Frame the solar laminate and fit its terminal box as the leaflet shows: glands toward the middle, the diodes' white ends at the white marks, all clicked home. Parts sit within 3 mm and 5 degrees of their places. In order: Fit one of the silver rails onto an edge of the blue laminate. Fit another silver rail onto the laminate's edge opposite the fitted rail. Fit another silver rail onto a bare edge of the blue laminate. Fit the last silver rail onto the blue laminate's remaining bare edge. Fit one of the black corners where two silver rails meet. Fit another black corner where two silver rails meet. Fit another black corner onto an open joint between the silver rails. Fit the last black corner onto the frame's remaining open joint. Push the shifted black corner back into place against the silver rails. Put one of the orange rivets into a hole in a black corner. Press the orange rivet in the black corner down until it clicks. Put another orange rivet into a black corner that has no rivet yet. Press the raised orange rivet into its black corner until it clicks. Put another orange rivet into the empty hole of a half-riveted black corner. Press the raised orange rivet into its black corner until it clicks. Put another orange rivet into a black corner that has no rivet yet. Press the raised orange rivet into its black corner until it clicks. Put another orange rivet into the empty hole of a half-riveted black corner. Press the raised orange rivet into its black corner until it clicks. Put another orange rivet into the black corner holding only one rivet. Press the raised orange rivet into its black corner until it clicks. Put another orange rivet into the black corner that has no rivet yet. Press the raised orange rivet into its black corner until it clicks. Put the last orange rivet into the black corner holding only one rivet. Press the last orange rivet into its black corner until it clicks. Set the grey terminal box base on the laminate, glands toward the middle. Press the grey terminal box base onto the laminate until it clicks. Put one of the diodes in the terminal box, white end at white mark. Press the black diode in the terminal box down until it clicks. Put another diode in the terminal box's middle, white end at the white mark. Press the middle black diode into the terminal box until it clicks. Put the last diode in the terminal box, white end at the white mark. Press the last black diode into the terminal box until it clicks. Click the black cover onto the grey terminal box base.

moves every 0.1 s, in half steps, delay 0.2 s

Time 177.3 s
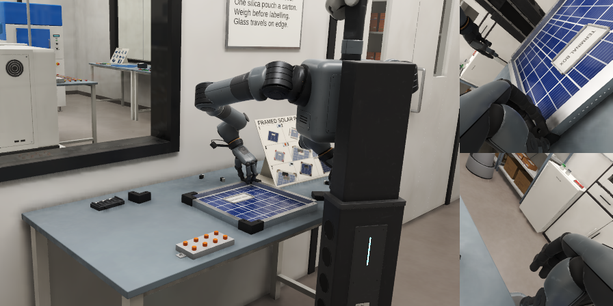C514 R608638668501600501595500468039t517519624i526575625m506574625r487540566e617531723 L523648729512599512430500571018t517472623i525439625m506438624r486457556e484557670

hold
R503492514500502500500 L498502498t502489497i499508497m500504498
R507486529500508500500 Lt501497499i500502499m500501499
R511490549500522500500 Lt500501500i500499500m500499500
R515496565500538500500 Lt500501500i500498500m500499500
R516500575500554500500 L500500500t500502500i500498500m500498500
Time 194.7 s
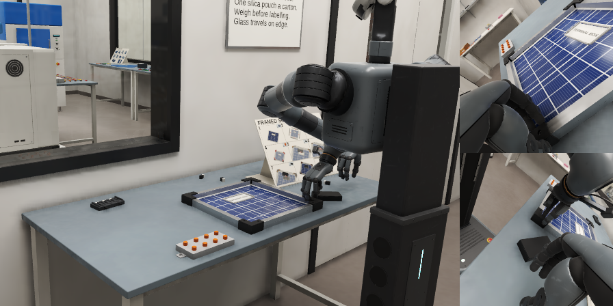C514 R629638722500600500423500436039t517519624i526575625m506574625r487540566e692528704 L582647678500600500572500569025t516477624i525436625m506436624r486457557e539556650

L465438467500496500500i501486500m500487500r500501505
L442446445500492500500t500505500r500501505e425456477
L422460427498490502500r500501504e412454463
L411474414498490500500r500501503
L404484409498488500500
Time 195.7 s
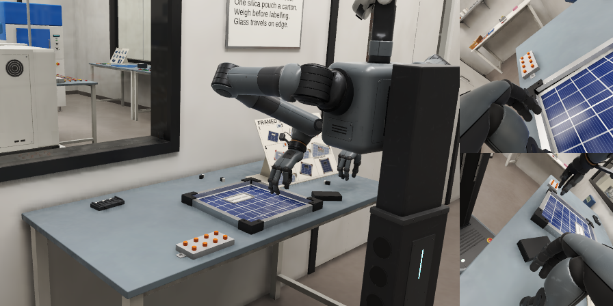C514 R629638722500600500423500436039t517519624i526575625m506574625r487540566e692528704 L547630645500600501562499579056t516490624i527417625m506418624r487460566e501538628

L409518415500488502500
L424530427500492500500
L442540445500494500500
L465544467498496502500
L484538485498498502500
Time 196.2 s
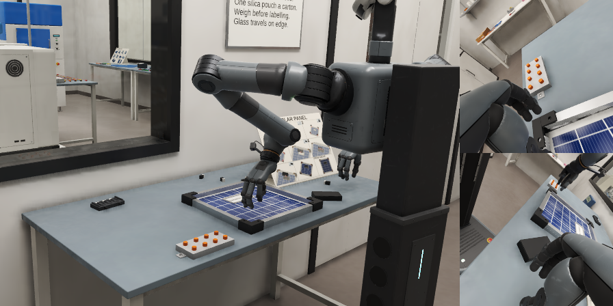C514 R629638722500600500423500436039t517519624i526575625m506574625r487540566e692528704 L524635623500600501554499584056t516489624i527417625m506418624r487460566e488531601

L496522496
hold
hold
L502500500
hold
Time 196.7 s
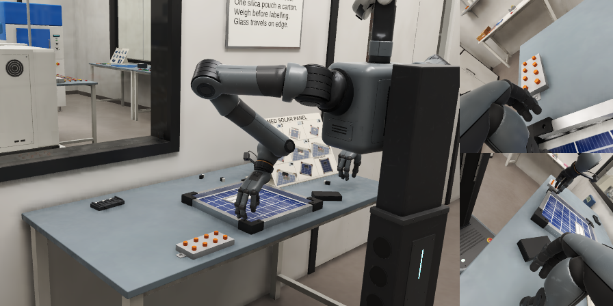C514 R629638722500600500423500436039t517519624i526575625m506574625r487540566e692528704 L520642620500600500553500585056t516489624i527417625m506418624r487460566e487535597

L498502500
L484510502500498500500
L472520501
L478528502
L492530503
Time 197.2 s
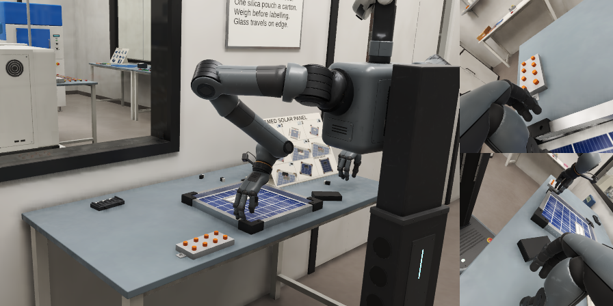C514 R629638722500600500423500436039t517519624i526575625m506574625r487540566e692528704 L518643620499600500552500585056t516489624i527417625m506418624r487460566e487535597

L502518504
L506506503
hold
hold
hold
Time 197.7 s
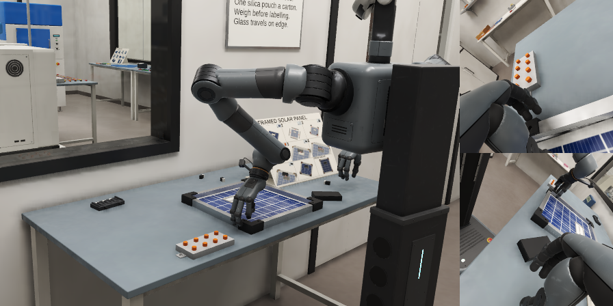C514 R629638722500600500423500436039t517519624i526575625m506574625r487540566e692528704 L517648621499600500552500585056t516489624i527417625m506418624r487460566e488538599

L500500502
L505498506
L507498507
L507500507
L507500507
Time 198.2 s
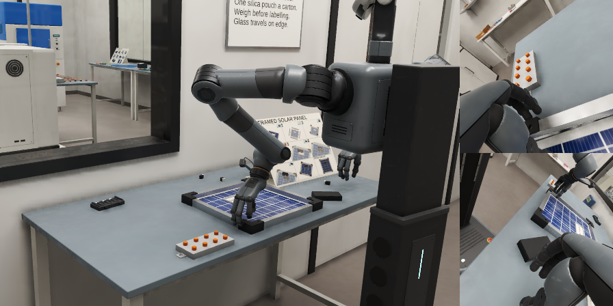C514 R629638722501600500423500436039t517519624i526575625m506574625r487540566e692528704 L518648621500600500552500585056t516489624i527417625m506418624r487460566e488538599

L509500507
L509500507
L507500505
L505500506
hold
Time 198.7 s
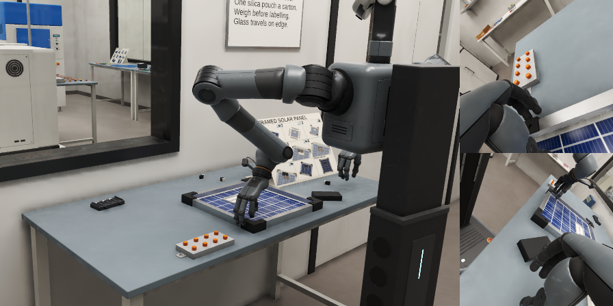C514 R629638722501600500423500436039t517519624i526575625m506574625r487540566e692528704 L520648623500600500552500585056t516489624i527417625m506417624r487460566e488539602

hold
hold
L495500494
L491498491
L493488491
L496476496
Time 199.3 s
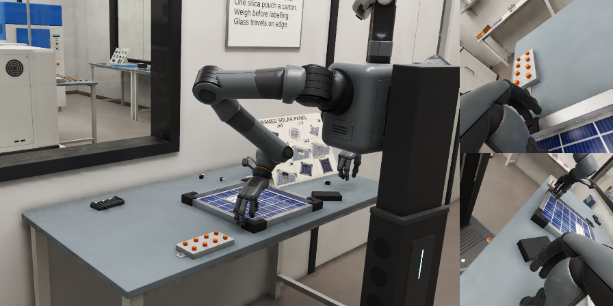C514 R629638722500600500423500436039t517519624i526575625m506574625r487540566e692528704 L519648623500600500552500585056t516489624i527417625m506417624r487460566e488539602

L500468498
L500464500
L500476500
L500492500
hold
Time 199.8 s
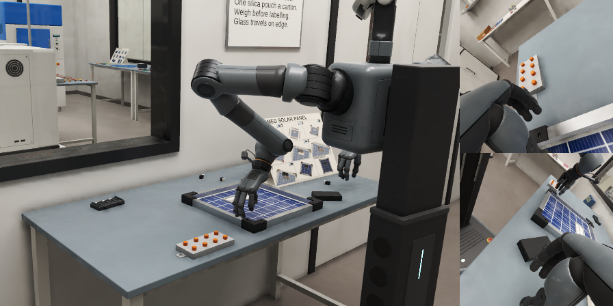C514 R629638722500600500423500436039t517519624i526575625m506574625r487540566e692528704 L519641622500600500552500585056t516489624i527417625m506418624r487460566e487535598

L500500500
hold
Lt500502500i500497501m500505499
Lt500509500i501489501m500518490
Lt501517500i502482500m500531473
Lt501520498i502482498m500531462
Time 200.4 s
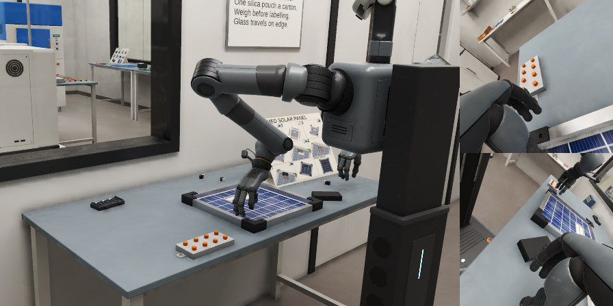C514 R629638722500600500423500436039t517519624i526575625m506574625r487540566e692528704 L519641622500600500552500585056t516490624i527416625m506419624r487460566e487534598

Lt501514498m500518464
Lt500507498
hold
Lm500501497
L498498500t500498501i500502501
